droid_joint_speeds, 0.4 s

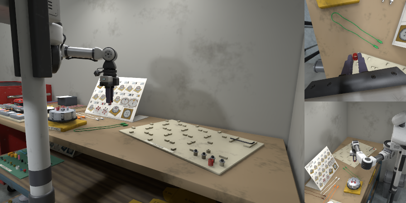R joints -67 97 86 131 82 88 16, 599 3 158, 0 -1 -100, 99 17 -1, 16. Torso joints 680. Base. Camera -174 -592 299, 90 42 -14, 43 -90 4

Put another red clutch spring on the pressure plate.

[-0.65, -0.06, -0.02, 0.00, 0.01, 0.05, 0.75, 0.90, 0.000, 0.000, 0.000, 0.000]
